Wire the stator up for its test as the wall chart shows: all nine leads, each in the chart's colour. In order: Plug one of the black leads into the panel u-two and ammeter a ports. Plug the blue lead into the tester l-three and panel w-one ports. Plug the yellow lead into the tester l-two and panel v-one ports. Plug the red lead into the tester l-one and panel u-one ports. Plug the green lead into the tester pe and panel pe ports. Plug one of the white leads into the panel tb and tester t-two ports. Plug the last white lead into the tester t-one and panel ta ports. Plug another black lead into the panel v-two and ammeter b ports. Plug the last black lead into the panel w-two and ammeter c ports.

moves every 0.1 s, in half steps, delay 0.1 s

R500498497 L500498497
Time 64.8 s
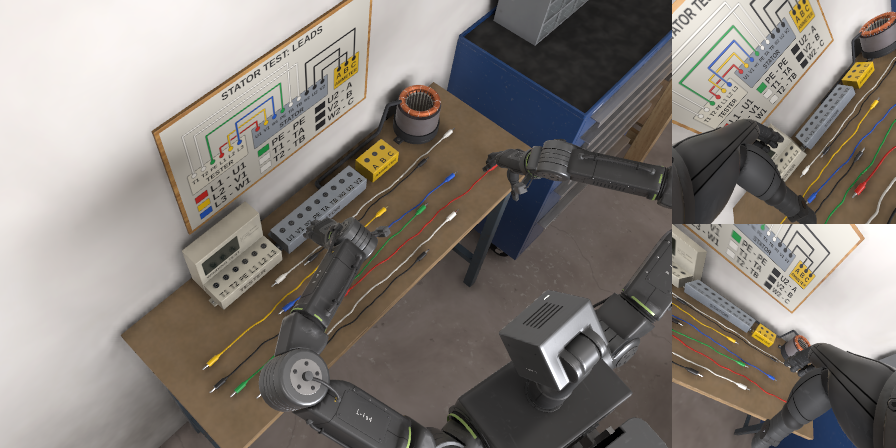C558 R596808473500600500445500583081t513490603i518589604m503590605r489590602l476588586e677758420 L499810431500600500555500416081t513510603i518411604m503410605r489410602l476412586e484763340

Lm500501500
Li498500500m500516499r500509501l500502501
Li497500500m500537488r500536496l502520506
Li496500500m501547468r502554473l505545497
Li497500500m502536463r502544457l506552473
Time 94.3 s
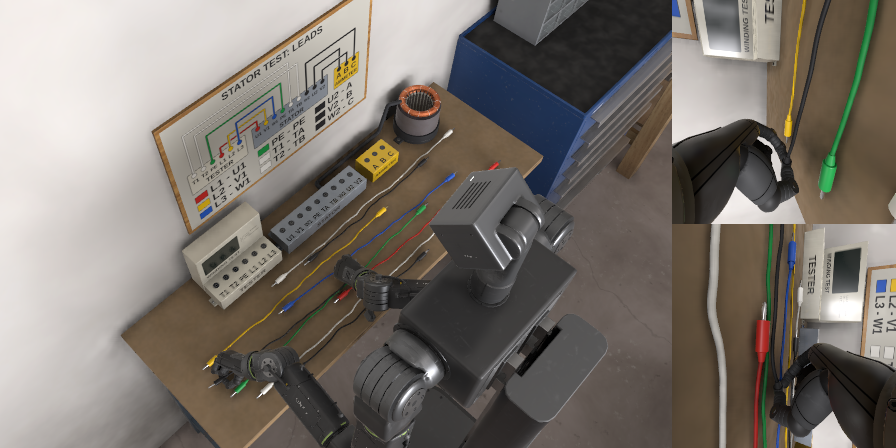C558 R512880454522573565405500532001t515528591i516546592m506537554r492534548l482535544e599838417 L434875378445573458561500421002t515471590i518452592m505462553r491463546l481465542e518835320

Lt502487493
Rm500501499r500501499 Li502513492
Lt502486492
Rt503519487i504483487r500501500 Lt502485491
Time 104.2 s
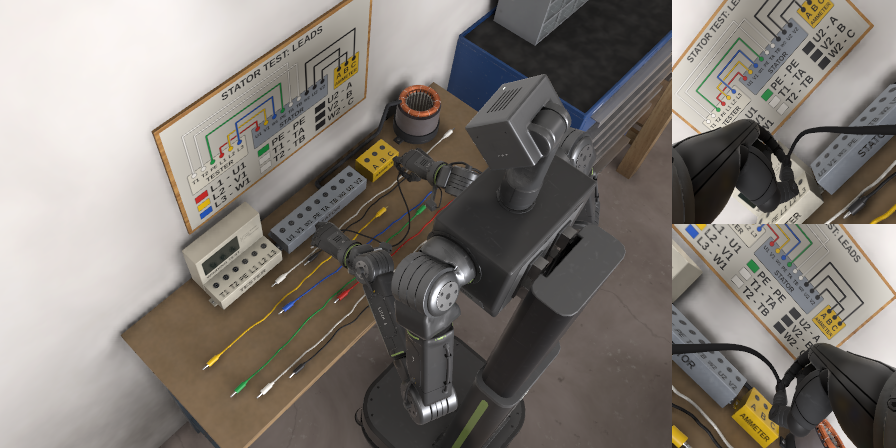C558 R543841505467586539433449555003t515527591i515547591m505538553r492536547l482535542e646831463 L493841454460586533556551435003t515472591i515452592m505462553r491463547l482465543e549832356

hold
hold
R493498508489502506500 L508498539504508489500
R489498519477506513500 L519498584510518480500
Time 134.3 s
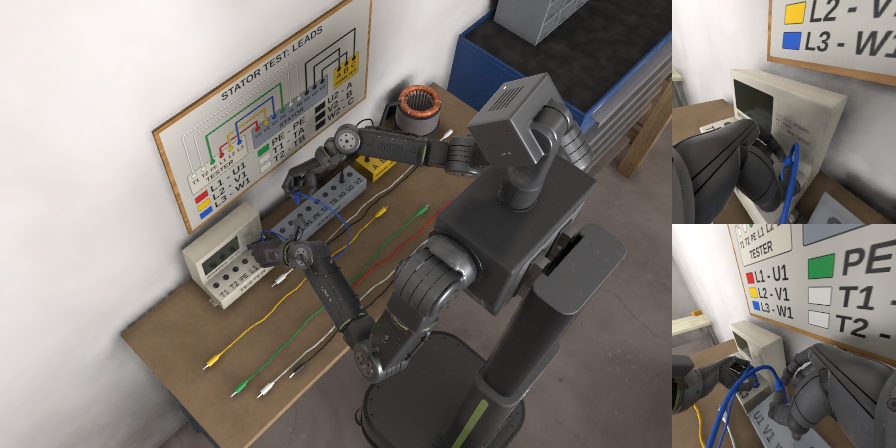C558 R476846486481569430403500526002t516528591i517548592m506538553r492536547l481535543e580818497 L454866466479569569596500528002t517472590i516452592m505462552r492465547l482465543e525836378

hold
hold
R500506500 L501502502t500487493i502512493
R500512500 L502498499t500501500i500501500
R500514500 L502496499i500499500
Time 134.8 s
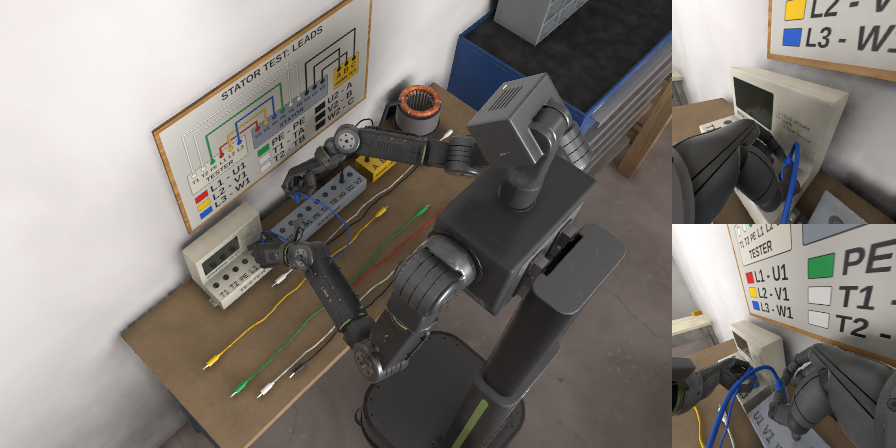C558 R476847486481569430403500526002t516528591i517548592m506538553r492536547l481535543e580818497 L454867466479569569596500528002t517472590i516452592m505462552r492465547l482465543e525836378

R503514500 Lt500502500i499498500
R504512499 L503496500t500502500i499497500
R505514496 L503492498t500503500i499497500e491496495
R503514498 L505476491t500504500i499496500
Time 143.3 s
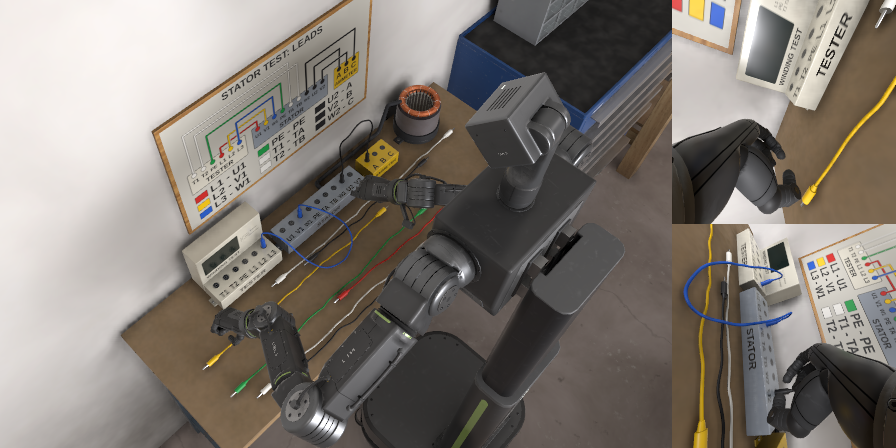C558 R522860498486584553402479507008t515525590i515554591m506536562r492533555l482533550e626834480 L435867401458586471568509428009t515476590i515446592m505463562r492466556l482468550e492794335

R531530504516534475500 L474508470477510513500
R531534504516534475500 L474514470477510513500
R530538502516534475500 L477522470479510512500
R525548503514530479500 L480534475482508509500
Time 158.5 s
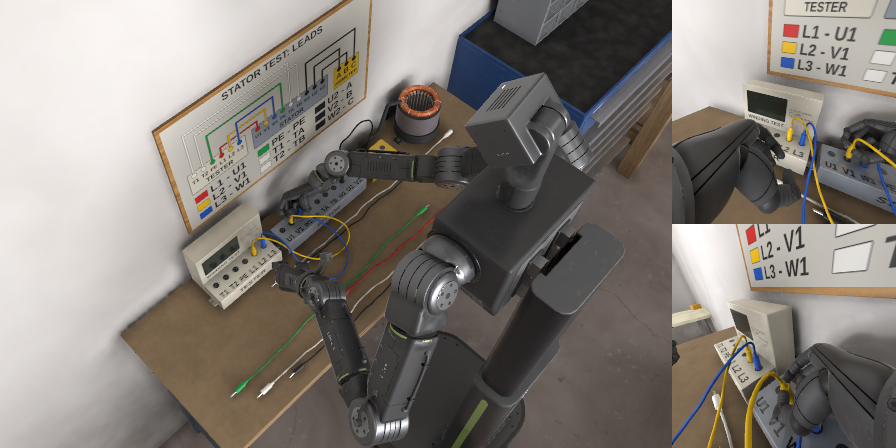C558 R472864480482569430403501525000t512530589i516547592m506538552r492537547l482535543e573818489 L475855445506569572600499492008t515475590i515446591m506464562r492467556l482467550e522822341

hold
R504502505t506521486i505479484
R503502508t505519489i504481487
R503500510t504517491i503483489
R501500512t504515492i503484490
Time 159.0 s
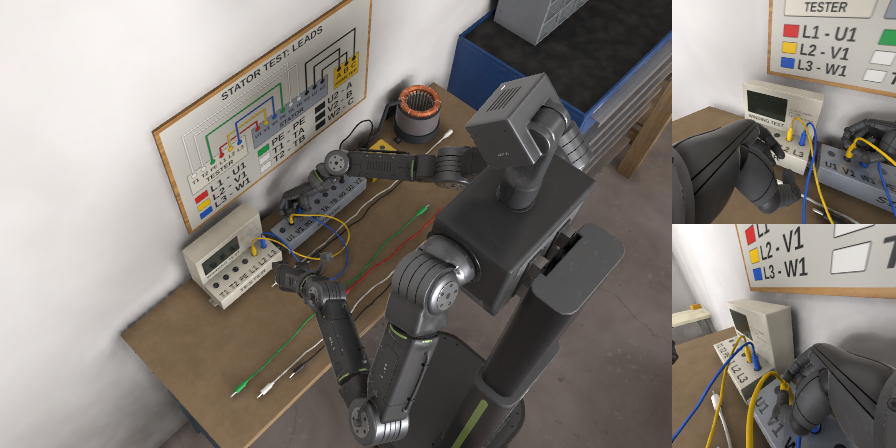C558 R472864480482569430403501525000t513530590i516547592m506538552r492537547l482535543e573818490 L475855445506569572600499492008t515475590i515446591m506464562r492467556l482467550e522822341

R503502513i503485490
R501502512t503514493i502486491e495490509
R502504509t503514493e496490511
R503506508i502487492e495490509
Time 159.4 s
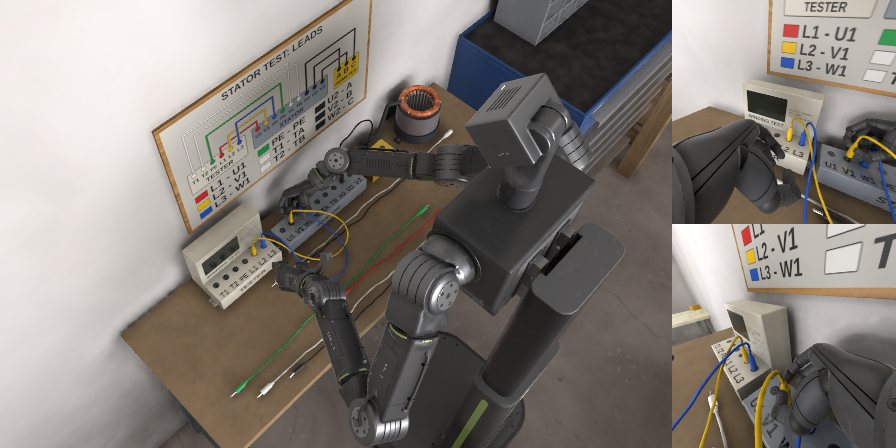C558 R472864482482569430403501525001t514530590i516547592m506538552r491536547l482535543e573817490 L475855445506569572600499492008t515475590i515446591m506464562r492467556l482467550e522822341

Rt502513494
hold
R502504503
hold
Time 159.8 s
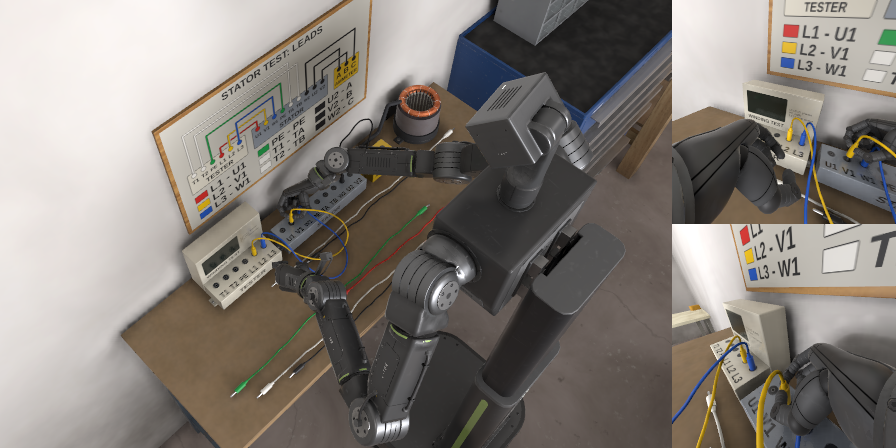C558 R472864482482569430403500525001t514529590i516547592m506538552r491536547l482535543e572816491 L475855445506569572600499492008t515475590i515446591m506464562r492467556l482467550e522822341

hold
hold
R504506502
R504510502
hold
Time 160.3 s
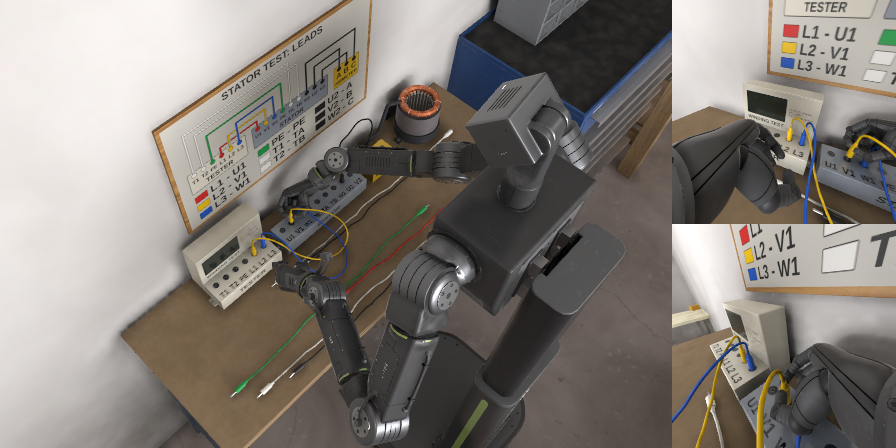C558 R472864483482569430403500525001t514529590i516547592m506538552r491536547l482535543e572816491 L475855445506569572600499492008t515475590i515446591m506464562r492467556l482467550e522822341

hold
hold
R503500500t502512494i502488492
R503498500t501509496i501492495m500499502r500499501l500500501
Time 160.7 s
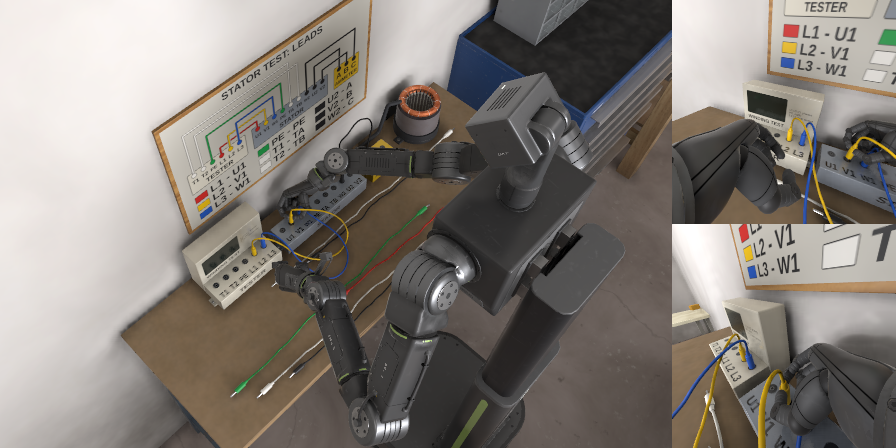C558 R472865483482569430403500525001t514529590i516547592m506538552r491536547l482535543e572816491 L475855445506569572600500492008t515475590i515446591m506464562r492467556l482467550e522822341

Rt501501499i500500498m500499505r500499503l500499503
Rt500496500i499506499m500498507r500498507l501498506
Rt500495500i499506499m500500505
Ri499506500m500500505l500499503
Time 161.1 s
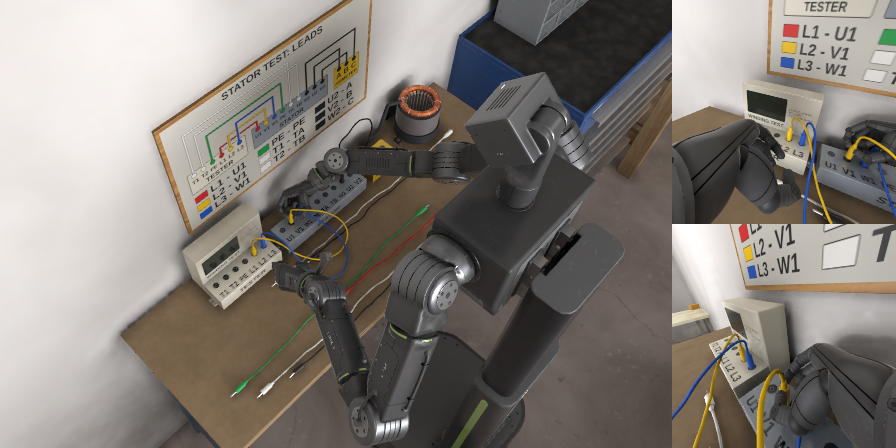C558 R472865483482569430403501525003t515528590i516550592m506537557r492535550l482534546e572816491 L475855445506569572600499492008t515475590i515446591m506464562r492467556l482467550e522822341

Rt500497500i499502500r500500502l500500502
hold
Ri500499500
R503498500t500499501
R501494504t500500501
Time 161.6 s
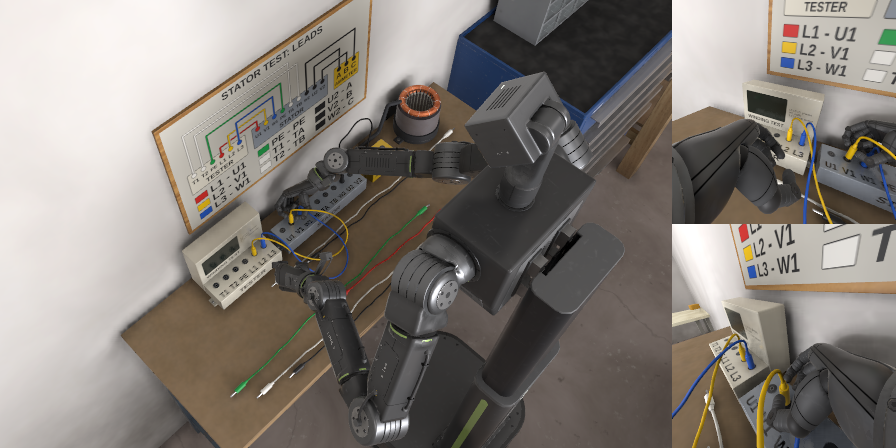C558 R472865483482569430403501525010t515523590i515554591m506537562r492534555l482533550e572816491 L475855445506569572600499492008t515475590i515446591m506464562r492467556l482467550e522822341

R501492504501500502500
hold
Rt499501500
Rt499502500
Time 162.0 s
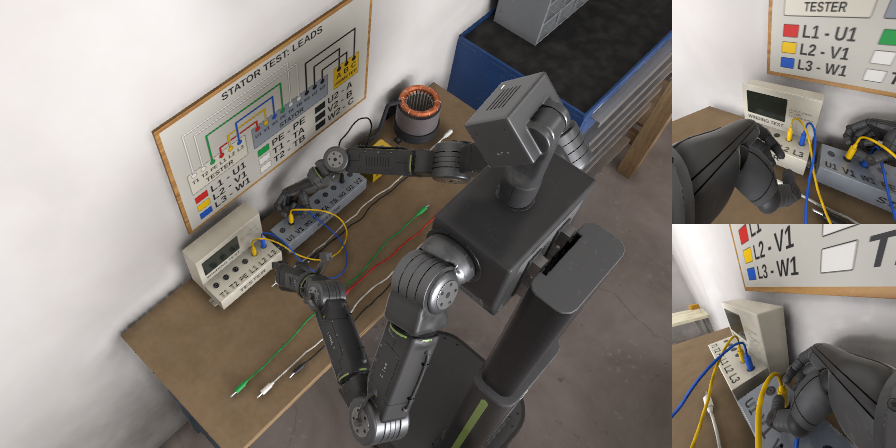C558 R471864483482570431403500525009t514524591i515554591m506537562r492534555l482533550e572815491 L475855445506569572600499492008t515475590i515446591m506464562r492467556l482467550e522822341

hold
Rt500502499
Rt500505499i500495500
hold
Ri501495500
Rt500502500i501495500
Rt501502498i501496498
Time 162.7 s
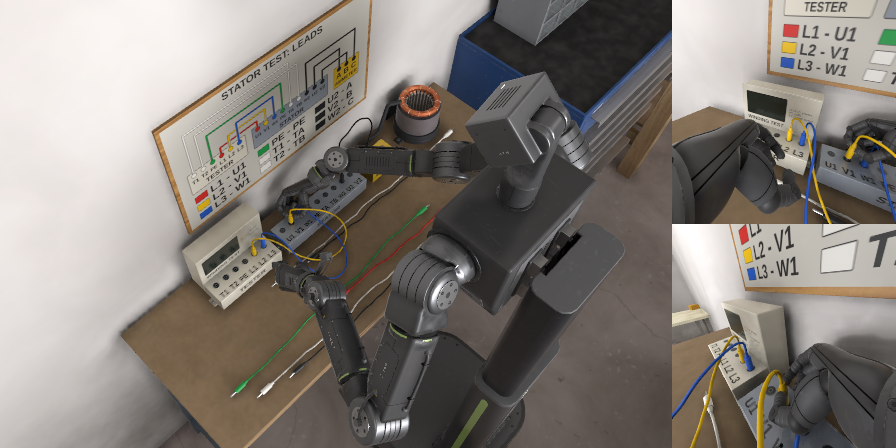C558 R472864483482570431403500525004t514527590i515550592m506537562r492534555l482533550e572815491 L475855445506569572600499492008t515475590i515446591m506464562r492467556l482467550e522822341

Rt502512493i503487492m500500498r500500498l500500498
Rt503522486i505480484m500500497
Rt503524485i505479483r500500498l501500498
R503498500m500500497r500500498l501500498
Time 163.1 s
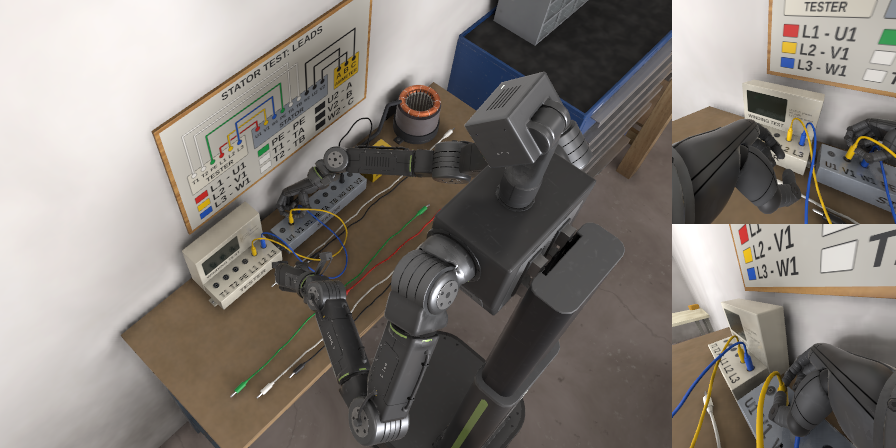C558 R471864483482570431403500525002t515528590i515548591m506537560r492534554l482533549e572815491 L475855445506569572600499492008t515475590i515446591m506464562r492467556l482467550e522822341

Rt503524484i505478483r500500498
Ri505477482m500500497r500500498l500500498
Rt503524483r500500498l500500498
hold
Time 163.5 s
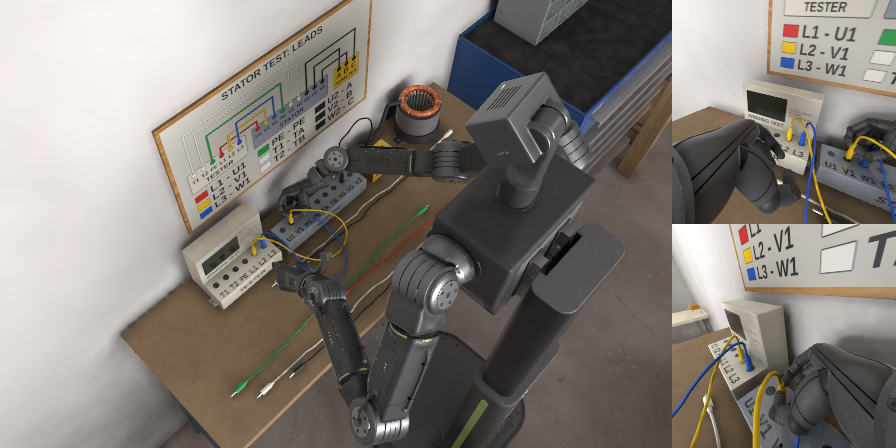C558 R471864483482570431403500525002t515528591i516548592m506537557r492534551l483533547e572815492 L475855445506569572600499492008t515475590i515446591m506464562r492467556l482467550e522822341

Rt503525482i505477481m500500498r500500498l500501498
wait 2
R503502500t503526482m500501498r500501498l500501499
R502504499
R503508498498500501500
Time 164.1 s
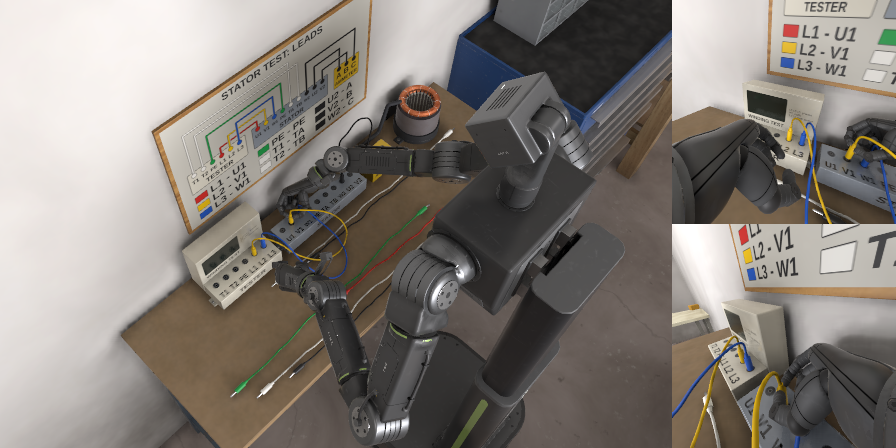C558 R471864483482570431403500525002t515528591i516548593m506537554r492534549l482534544e572815491 L475855445506569572600499492008t515475590i515446591m506464562r492467556l482467550e522822341

R503510498
R503514498e493496501
R502516499i506476480r500501499e492494503
R503518500e492494503
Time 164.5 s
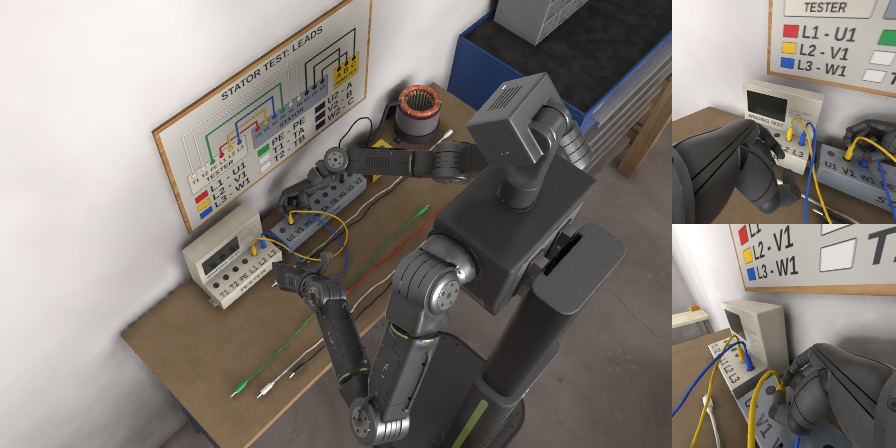C558 R471865483481569430403499525002t516528591i516548593m506538553r492535547l482535543e571815491 L475855445506569572600500492008t515475590i515446591m506464562r492467556l482467550e522822341

R504520499e494496499
hold
R503512498
hold
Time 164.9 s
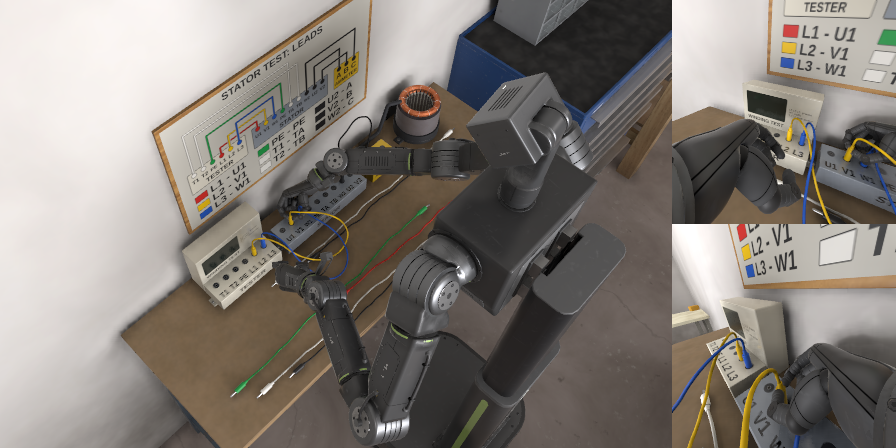C558 R471866483481569430403499526002t518528591i515547592m506538553r492536547l482535543e570814492 L475855445506569572600500492008t515475590i515446591m506464562r492467556l482467550e522822341

hold
hold
R503504498t501524484i505478484m500500501r499500501 L507500499495502509500
R502498499t499514492i503488492m500499504r500499503l501499502 L516500498489504516500
R503496500t497501498i500502498m500499507r500498507l500499503 L520500497486504521500
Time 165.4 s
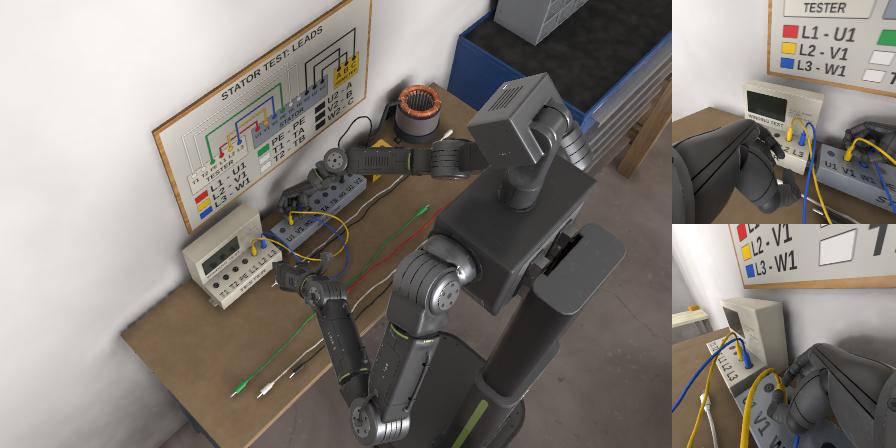C558 R471866483481569430403499526002t518528591i515547592m506538553r492536547l482535543e570814492 L475855445506570572600500492008t515475590i515446591m506464562r492467556l482467550e523822341

Rt497497499i499507499m499500506r500499504l500499505 L523502497484504522500
R503496500t497496500i499508500m500500503l500499504 L525502496484504522500e518506501
R502492503t497497500m500500502r500500502l500499503 L525502496484504522500
R506474511t498498500i500502501m500500502 L525502496484504522500
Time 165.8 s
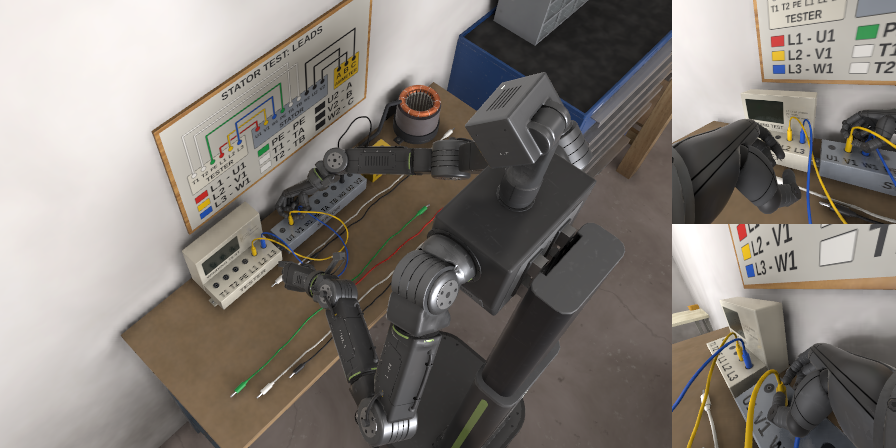C558 R471866483481569430403500526006t516526591i515551591m505537559r492534552l482533547e571814493 L478856444499576565599512488008t515475590i515446591m506464562r492467556l482467550e527823341

R509452518m500500503l500500501 L525500496484506522500
R513428520501500502500i500499500r500500502 L525502496484506522500
R518410517506500505500 L525502496484506522500
R528398494516500511500t501501500 L523502497483506521500
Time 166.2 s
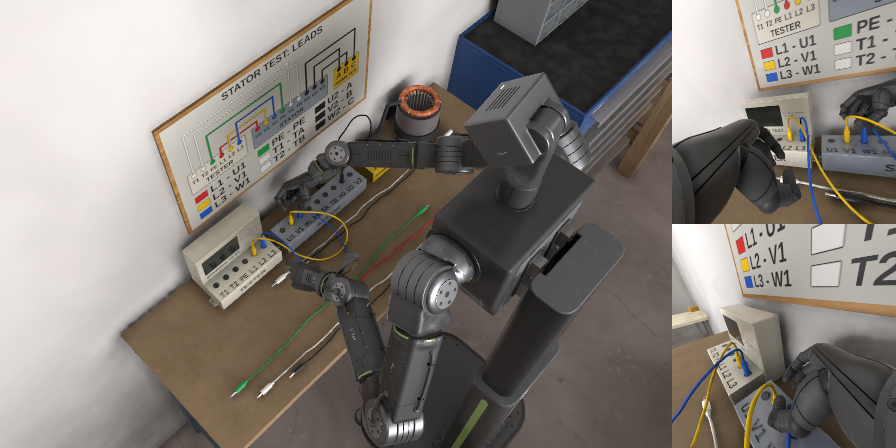C558 R472859486481570431403499526010t514523591i515555592m505537562r492534554l482533550e574814497 L482856443488582557595526483008t515475590i515446591m506464562r492467556l482467550e531824341

R537398469523500517500 L523502497483506521500
R551418448530498520500 L523504497482506519500
R560442441536498520500 L522504496482506519500
R568468437537498519500 L522504496481508517500
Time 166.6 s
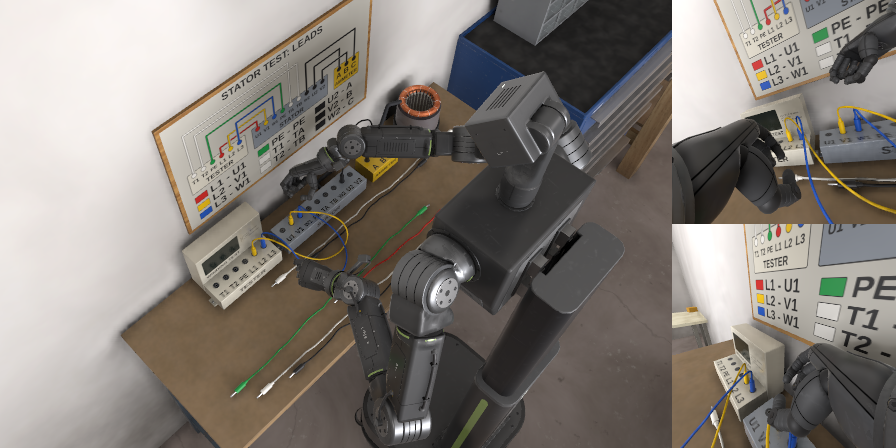C558 R477842483475577441404488525009t514524591i515554592m506537562r492534555l482533550e586815505 L485857442479585548590535476008t515475590i515446591m506464562r492467556l482467550e534825342

R571484438539498518500 L520504497481510517500e497498500
R575494440539500515500 L520506497479510516500e494498499
R576498444539500515500 L518506497479510516500e494498499
R581502455541502514500 L519506495479510516500e496500501
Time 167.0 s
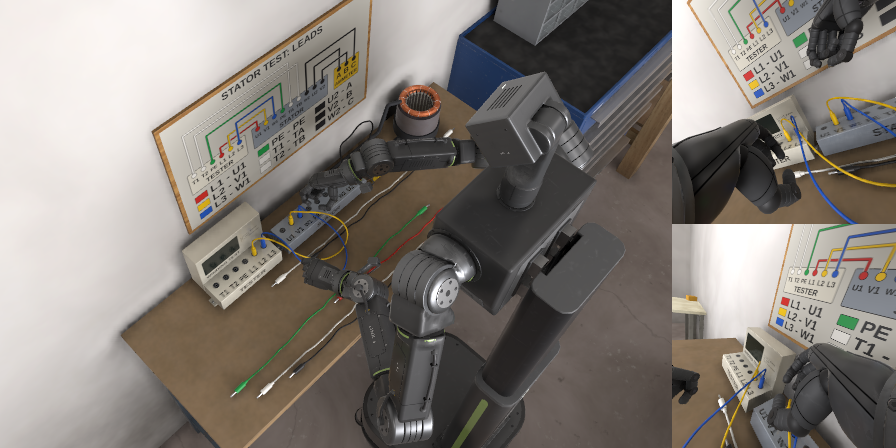C558 R488838474467585459406473521009t514524591i515554592m506537562r492534555l482533550e598820504 L488858442473587540585541468008t515475590i515446591m506464562r492467556l482467550e535825342

R586508471542504508500 L520506497480510513500
R593514499541506504500 L519506498480510513500
R598522525540510497500e586500504 L519506498479510512500
R599528550538512493500 L516506498477510513500
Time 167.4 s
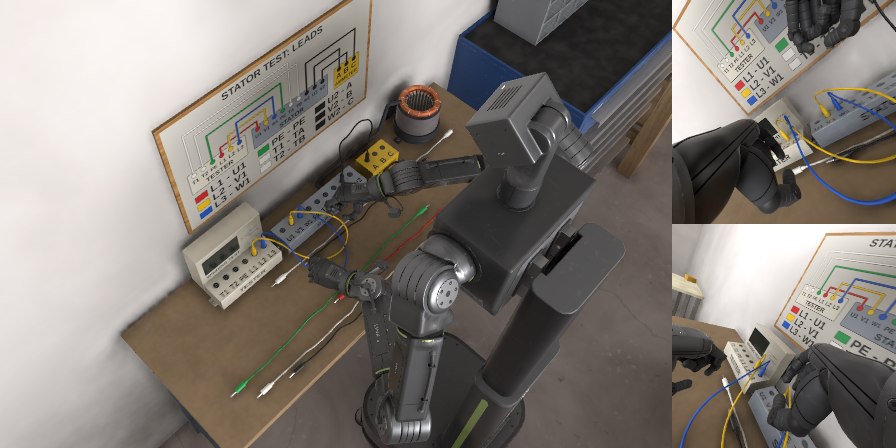C558 R504839468460590485409462514009t514524591i515554592m506537562r492534555l482533550e611826499 L492860441466589529578544456008t515475590i515446591m506464562r492467556l482467550e534825342

R599530563537514489500 L516506498477512513500
R599532565536514487500 L516506498479512512500
R597532567536514487500 L516506498477512510500
R597532567537514489500 L516506498477510510500
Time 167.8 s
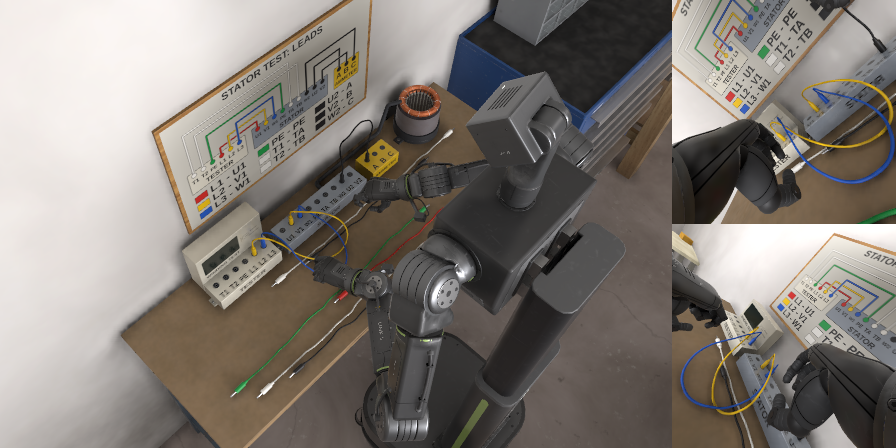C558 R522844479464593509408463512009t514524591i515554592m506537562r492534555l482533550e628823502 L494861440461590519571543445008t515475590i515446591m506464562r492467556l482467550e533825343

R598532568537516489500 L516506498476510508500
R598534568536516487500e584458504 L516506498476512508500
R598532568536516487500e578454506 L515508496476512508500
R598534568534516489500e572450505 L513508497476512508500
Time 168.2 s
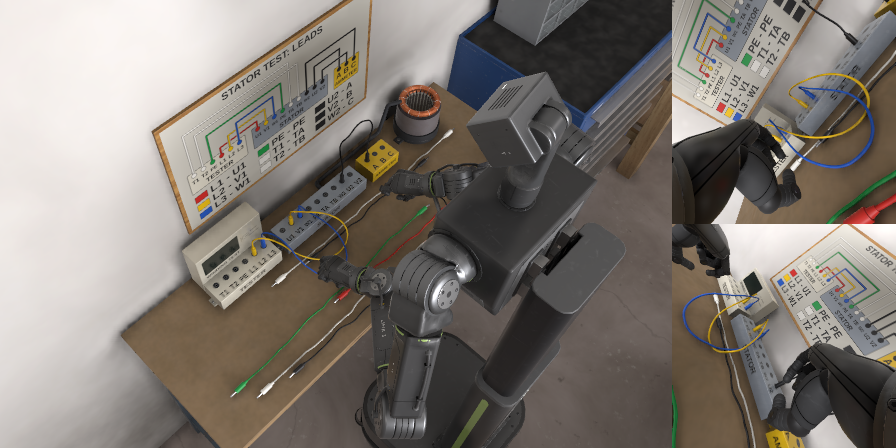C558 R538849490471591529407466513009t514524591i515554592m506537562r492534555l482533550e644817502 L496862440457590510566539435008t515475590i515446591m506464562r492467556l482467550e533826344

R599534565533516487500 L513508497476512508500
R599532565529518485500 L513508497476512508500
R600530564522522483500 L515508496478512507500
R603530564515524481500 L515510496478510507500
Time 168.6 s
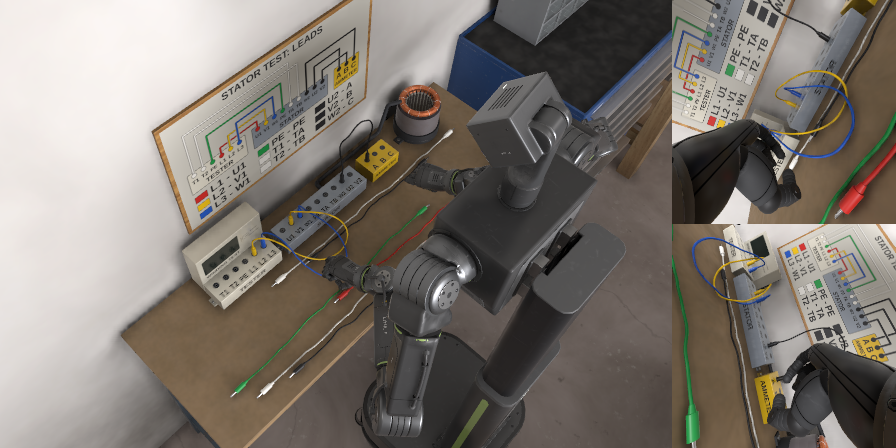C558 R558855505482584551406470516009t514524591i515554592m506537562r492534555l482533550e657807503 L499864439451587499557531424008t515475590i515446591m506464562r492467556l482467550e531827346

R603528562510526480500 L513510497478510507500e509506511
R603526562507528479500 L513510497476512508500e521508511
R605526560506530478500 L513510497476512508500e521508511
R606526562504530476500 L513510497476512508500e526510510
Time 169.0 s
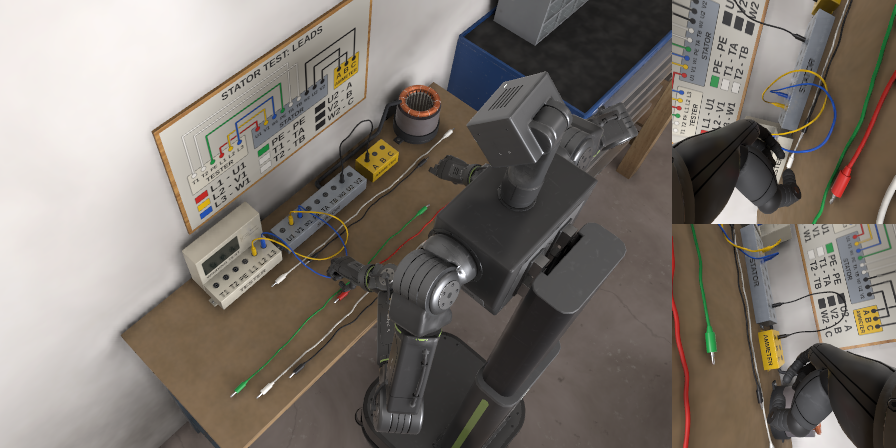C558 R576859516500581558406479528009t514524591i515554592m506537562r492534555l482533550e664797505 L501865438447584490550522416008t515475590i515446591m506464562r492467556l482467550e533828347

R606526562504530476500 L513512497476510508500e534508511
R605526560506530478500 L513514497476510508500e541508511
R605528560506530478500 L515516496478512507500e541506511
R604532559504528479500 L515520496478512507500e529506511
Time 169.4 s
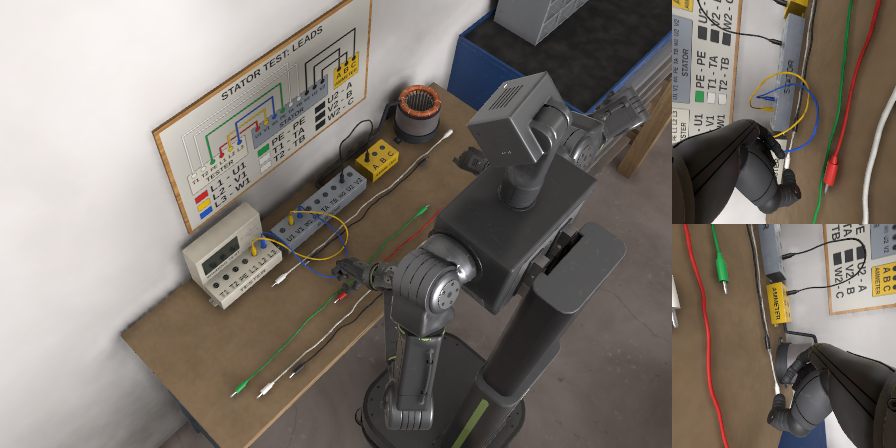C558 R593863526518579558410489543009t514524591i515554592m506537562r492534555l482533550e667788508 L503867438442579482544513411008t515475590i515446591m506464562r492467556l482467550e538829350

R597536557504526479500 L512526496478510507500
R572550541503520485500 L508536497484508505500
R542560525501512489500 L503542498
R519548508501506494500 L500532497
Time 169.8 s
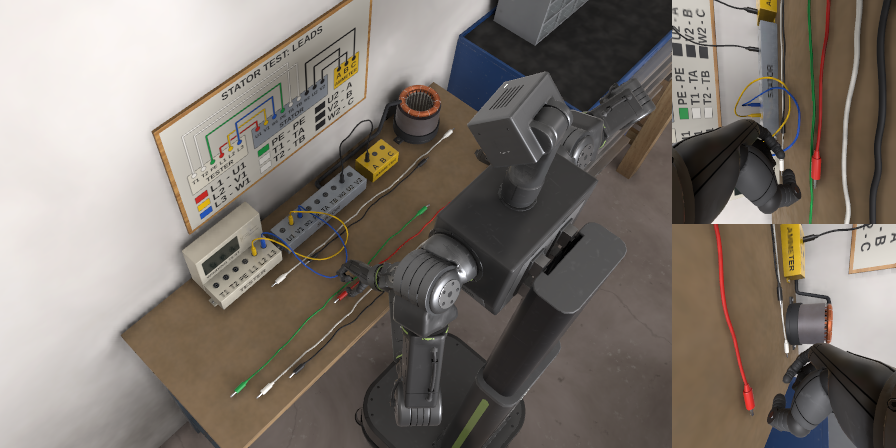C558 R612869536536575556417498556009t514524591i515554592m506537562r492534555l482533550e668784509 L506871437437574476538502407008t515475590i515446591m506464562r492467556l482467550e542830352

L500516497500500500500
hold
hold
hold
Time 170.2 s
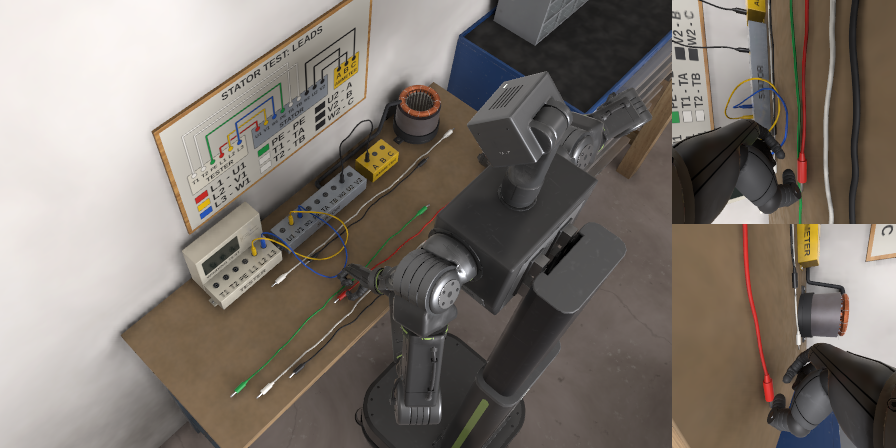C558 R615877538541573555420500560009t514524591i515554592m506537562r492534555l482533550e668789507 L506876437436572475536500407008t515475590i515446591m506464562r492467556l482467550e542831352

R500500500
hold
L498500497
L496502498
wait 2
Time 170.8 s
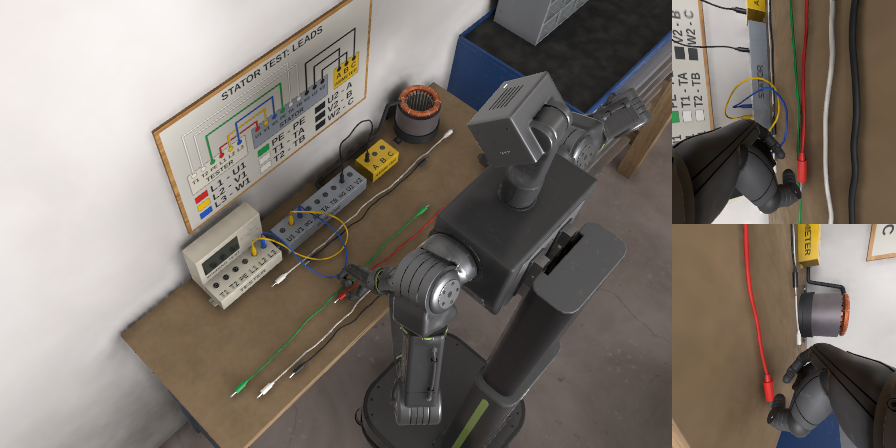C558 R616877539541573555420500560009t514524591i515554592m506537562r492534555l482533550e668789507 L506876437436572475536500407008t515475590i515446591m506464562r492467556l482467550e542831352

hold
R496510498 L501512494
R492522496 L502526493
R494528495 L501532494
R496524495 L500528497
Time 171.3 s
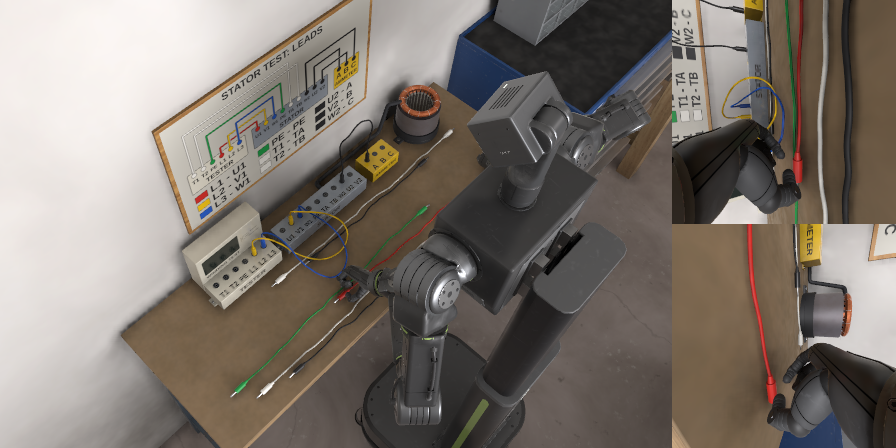C558 R615879539541573555420500560009t514524591i515554592m506537562r492534555l482533550e667791506 L506878437436572475536500407008t515475590i515446591m506464562r492467556l482467550e542831352

R498514497 L500518497
hold
R499502498
Li500501501
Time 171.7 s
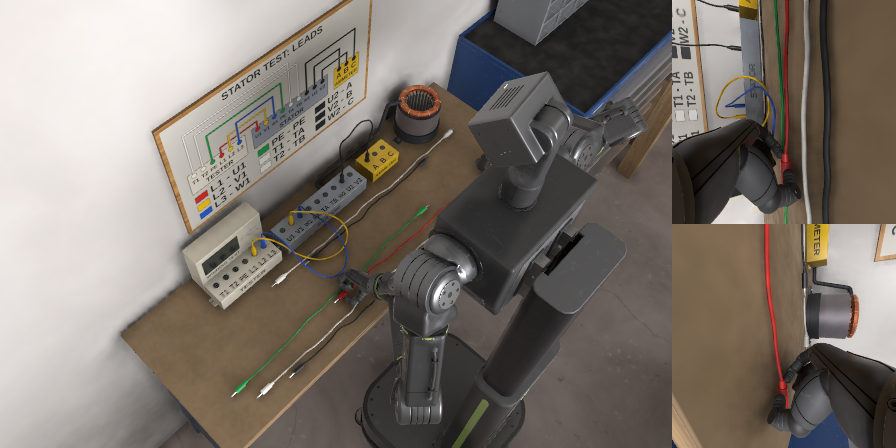C558 R615882538541573555420500560009t514524590i515554592m506537562r492534555l482533550e667794505 L506881436436572475537501407009t515475590i515445591m506464562r492467556l482467550e542831353

hold
hold
R499498498t500501500i500498500 L499502498t499499501i500502501
R499494498t501504500i501495500 L499500498t500496500i501505500
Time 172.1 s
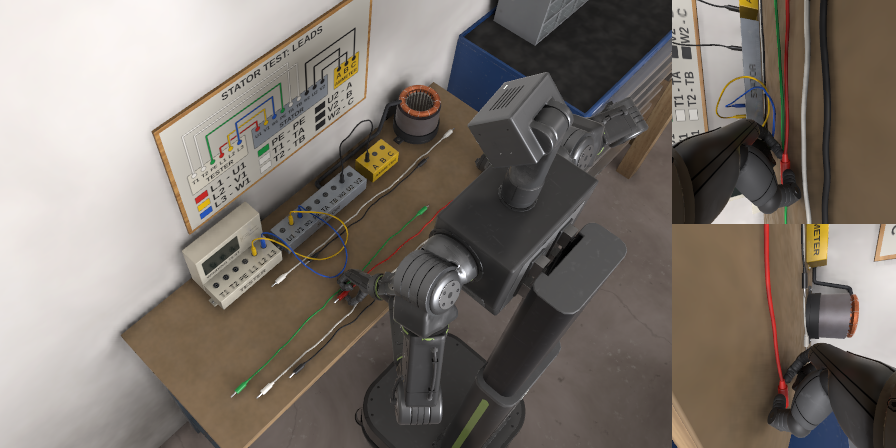C558 R615882538541573555420500560009t514524590i515554592m506537562r492534555l482533550e667794505 L506881436436572475537501407008t515475590i514445591m506464562r492467556l482467550e542831353

R499492498 Lt500496500
Ri500495500 Li501505500
R499496498t500502500i500495500 Li500500499
R499496498t500501499i501496498 L501500494
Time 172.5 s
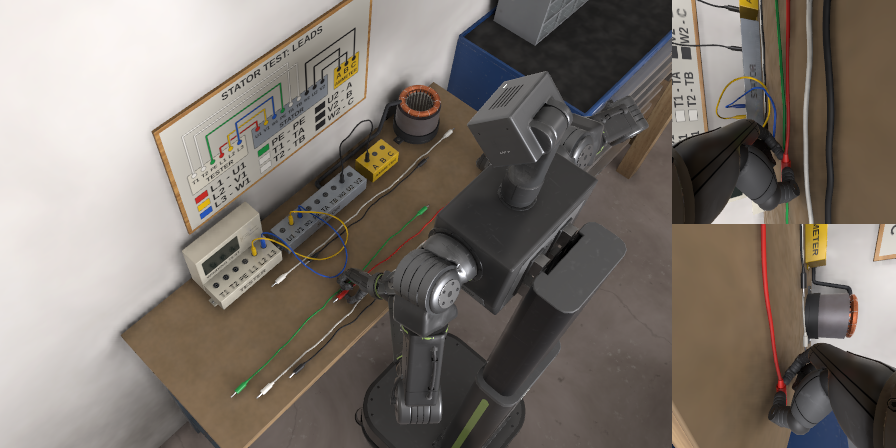C558 R615881538541573555420500560004t515527591i515550592m506537562r492534555l482533550e667793505 L506881437436572475536500407004t515472590i515447592m506464562r492467556l482467550e542831353

R499490498t501510494i502489493m500500498r500500498l501500499 L501494494t499503500i500502499
R499480498t502518488i504484487m500500497l501500498 L500484497t500494496i502511495m500500499r500500498l500500499
R496470495t503520487i504483487r500500497 L502472503t499500500i500502500m499500500r500499500l500499500
R494466492t503522486i505480486m500500497l501500498 L505466504t500497501i500503501l500499500
